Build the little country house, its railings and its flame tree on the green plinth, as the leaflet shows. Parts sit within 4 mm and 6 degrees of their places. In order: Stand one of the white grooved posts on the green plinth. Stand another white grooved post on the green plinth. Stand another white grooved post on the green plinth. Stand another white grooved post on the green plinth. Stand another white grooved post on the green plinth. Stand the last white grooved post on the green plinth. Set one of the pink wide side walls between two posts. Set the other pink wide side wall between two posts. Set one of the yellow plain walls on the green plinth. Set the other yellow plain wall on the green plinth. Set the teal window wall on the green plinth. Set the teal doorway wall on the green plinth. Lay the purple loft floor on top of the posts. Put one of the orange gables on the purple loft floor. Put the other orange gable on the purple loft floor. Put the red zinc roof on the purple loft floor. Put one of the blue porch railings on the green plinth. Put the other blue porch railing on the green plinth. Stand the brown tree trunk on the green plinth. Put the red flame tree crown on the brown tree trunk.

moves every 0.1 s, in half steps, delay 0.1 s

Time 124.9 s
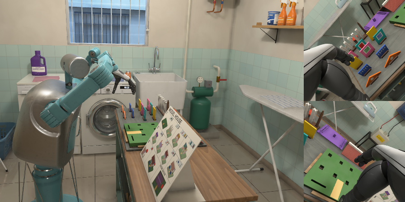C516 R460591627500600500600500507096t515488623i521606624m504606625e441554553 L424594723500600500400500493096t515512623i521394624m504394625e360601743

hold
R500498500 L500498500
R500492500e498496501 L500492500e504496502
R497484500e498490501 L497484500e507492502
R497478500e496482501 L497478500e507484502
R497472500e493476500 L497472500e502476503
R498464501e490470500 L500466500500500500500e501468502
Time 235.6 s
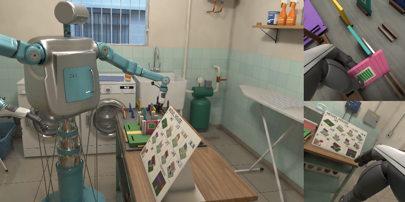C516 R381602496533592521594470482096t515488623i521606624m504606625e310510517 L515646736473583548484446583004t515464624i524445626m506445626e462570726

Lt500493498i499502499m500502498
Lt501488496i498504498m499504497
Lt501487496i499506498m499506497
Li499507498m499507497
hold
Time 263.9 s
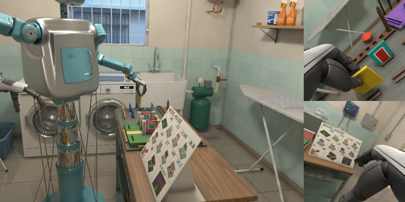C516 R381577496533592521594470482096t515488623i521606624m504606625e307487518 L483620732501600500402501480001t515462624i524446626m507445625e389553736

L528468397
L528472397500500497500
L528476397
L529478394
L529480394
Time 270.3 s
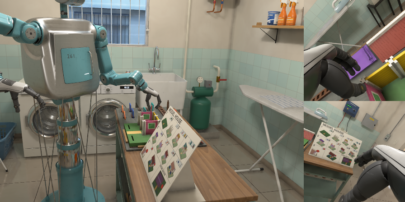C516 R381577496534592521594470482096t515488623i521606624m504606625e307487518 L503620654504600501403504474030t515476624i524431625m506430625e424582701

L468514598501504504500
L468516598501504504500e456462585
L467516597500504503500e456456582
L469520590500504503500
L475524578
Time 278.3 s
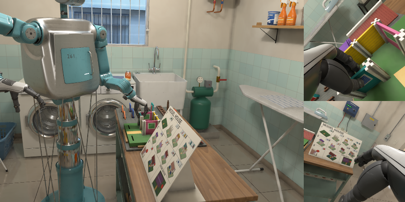C516 R381577496534592521594470482096t515488623i521606624m504606625e307487518 L486631635501600502402502478010t515467624i525443625m506442625e422584691

Li500494500
L500496500i499497500
L500482500t500506500i499493500m500494500
L501468502m500494500
L501458504
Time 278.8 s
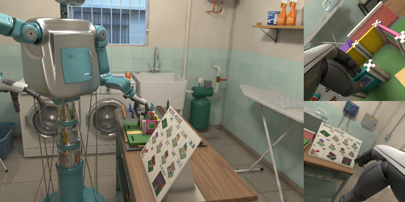C516 R381577496533592521594470482096t515488623i521606624m504606625e307487518 L486628635501600502402502478023t515472624i524434625m506435625e422584691

L501456512
L508468534500500503500
L514482559
L519492583498500504500
L521496596499500506500e499474580
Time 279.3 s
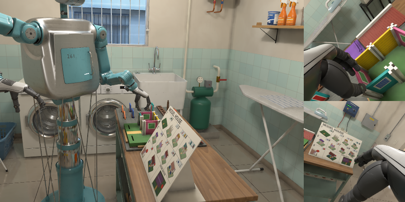C516 R381577496534592521594470482096t515488623i521606624m504606625e307487518 L488620644500600502402500478029t515475624i524431625m506431625e422583696

L523500602499500506500e500468584
L523504602499500506500
L523506602498500504500
L523508602498500504500
L523508602498500504500
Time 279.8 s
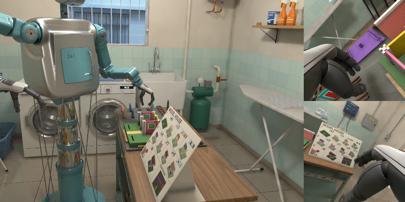C516 R381577496534592521594470482096t515488623i521606624m504606625e307487518 L494620672495600500402495479029t515475624i524431625m506431625e421575717

L523508602499502506500
L523510602e496452555
L523512602498500504500
L523512602498500504500
L522512601499500506500
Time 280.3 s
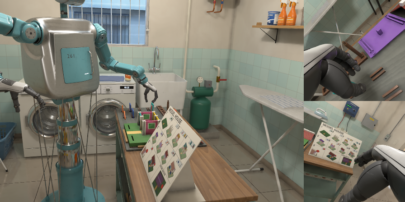C516 R381576496534592521594470482096t515488623i521606624m504606625e307487518 L501624702490599498403490480029t515475624i524431625m506431625e419561734

L520514595
L519518583500500503500
L512524556
L506524528
L503516510500500500500
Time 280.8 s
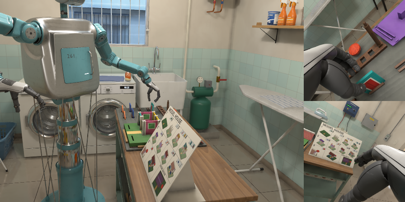C516 R381576496534592521594470482096t515488623i521606624m504606625e307487518 L505628720487599497403487480029t515475624i524431625m506431625e421555738

L501506502
hold
hold
L499512498t500497500i500503500m500503500
L499524498t500495500i500505500m500505500
L497530500i500505500
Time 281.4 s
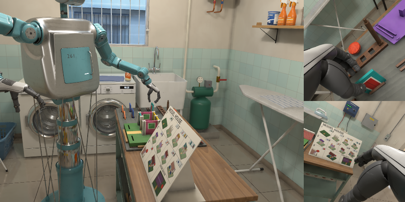C516 R381577496534592521594470482096t515488623i521606624m504606625e307487518 L505630720487599497403487480028t515475624i524431625m506432625e421556738

L500528500t500496500i500505500m500505500
L500524500t500496500i500505500m500505500
L500516500i500505500m500505500
Lt500496500i500505500m500505500
L500502500t500496500i500506500m500505500
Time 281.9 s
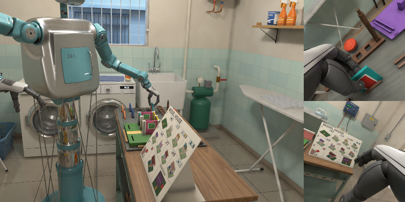C516 R381577496533592521594470482096t515488623i521606624m504606625e307487518 L505637720487599497403487480014t515468624i524439626m506440625e422559735

Lt500496500i500506500m500505500
Lt500496500i500506500m500505500
Lt500496500i500505500m500505500
Lt500498499i500502499m500501499
Lt501493498i499503498m500501498
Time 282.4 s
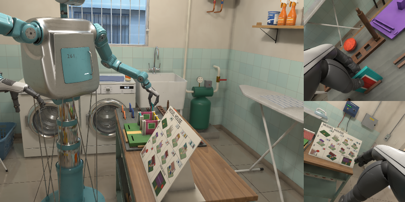C516 R381577496533592521594470482096t515488623i521606624m504606625e307487518 L505637720487599497403487480003t515465625i524447626m506447626e422559735

Lt501489496i498504497m500503497
hold
Lt501490497i499506498m500505498
L500498500
L500482500
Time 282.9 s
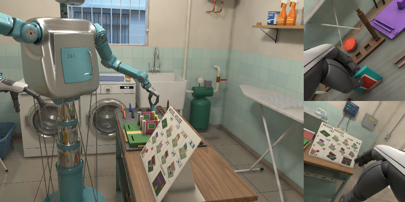C516 R381577496534592521594470482096t515488623i521606624m504606625e307487518 L505637720487599497403487480002t515463624i524446625m506446625e422559735

L499462498
L497444490
L497434475e495476521
L495432449500500497500
L490434426502500496500
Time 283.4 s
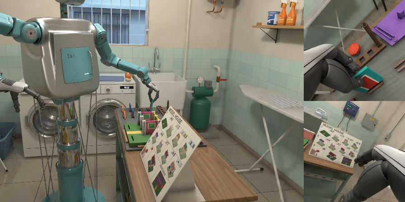C516 R381577496534592521594470482096t515488623i521606624m504606625e307487518 L504624716488599497403488480002t515463624i524447625m507446625e420555739

L487446408502500496500
L485456399500500497500
L485464396499500496500
L485470396499500496500
L486474394500500497500e539532459
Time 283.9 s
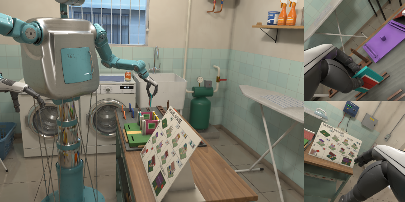C516 R381577496533592521594470482096t515488623i521606624m504606625e307487518 L501612691492600498402492480002t515463624i524447625m507446625e424562732

L485476392502500496500e545536449
L485480392501500494500e541540437
L485482392499500496500
L485482392500502497500
L484484390500500497500
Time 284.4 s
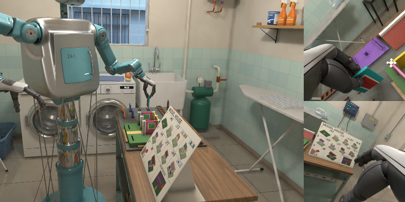C516 R381576496533592521594470482096t515488623i521606624m504606625e307487518 L497606662497600499402497479002t515463624i524447625m507446625e435573714

L484486390499500496500t502490497
L484488390499500496500
L485490392501500494500
L485494392
L485500399500500497500e516506411
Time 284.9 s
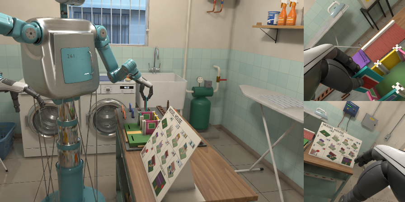C516 R381577496533592521594470482096t515488623i521606624m504606625e307487518 L493603635501600500402501479002t515463624i524447625m507446625e440579693

L487508412499502496500
L492520442
L495526469499500498500
L498518487
hold
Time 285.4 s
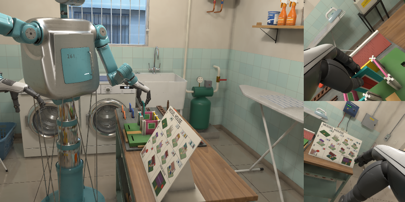C516 R381577496533592521594470482096t515488623i521606624m504606625e307487518 L490606616504600501402504479002t515463624i524447625m507446625e441580677

hold
hold
L501506502501496504500
L502512503502494506500
L501512502501496504500
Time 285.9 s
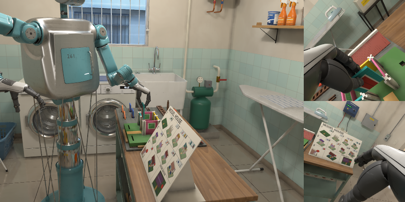C516 R381576496534592521594470482096t515488623i521606624m504606625e307487518 L490608615502600501403502478002t515463624i524447625m507446625e441580676

L500508500
L500508500
L500508500
L500506500
hold
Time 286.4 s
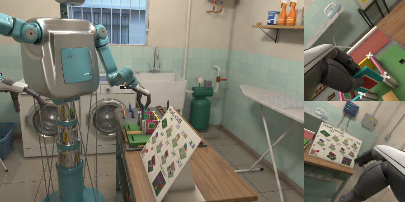C516 R381577496534592521594470482096t515488623i521606624m504606625e307487518 L490610615501600501403501476002t515463624i524447625m507446625e440581675

hold
hold
L500516500
L500532500
L498546501
L498554501500498500500t503489496m499504498
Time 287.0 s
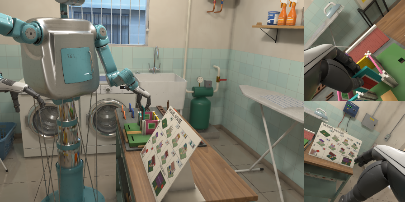C516 R381577496533592521594470482096t515488623i521606624m504606625e307487518 L490615615501600501403501477002t515463624i524447625m507446625e438581676

L500556500
L500552500500500500500
L500544500
L500534500
L500522500e504498502
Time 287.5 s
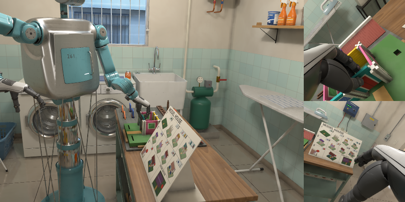C516 R381577496533592521594470482096t515488623i521606624m504606625e307487518 L490627615500600501403501476001t516463624i524447626m506446625e436582676

L500512500
L501506502
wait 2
L500500500t501495499i499503499m500502500
Lt500501500i500501500m500501500
Li500499500m500499500
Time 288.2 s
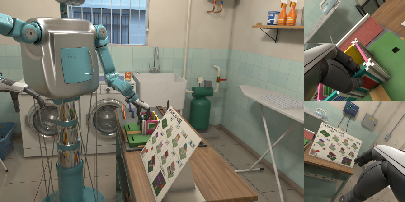C516 R381577496533592521594470482096t515488623i521606624m504606625e307487518 L490630615500600501403501476002t516463624i524447626m506446625e436582677

Lt500501500i500498500m500498500
Lt500501500i500497500m500497500
Lt500502500i500497500m500497500
Lt500506500i500492500m500493500
Lt500505500
Lt500502500i499494500
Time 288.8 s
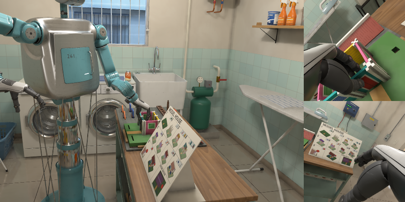C516 R381577496534592521594470482096t515488623i521606624m504606625e307487518 L490631615500600501403501476010t515467624i525442626m506442625e436582677

L500496500
L500482500
L500466500
L500454500
L502450503t500501500
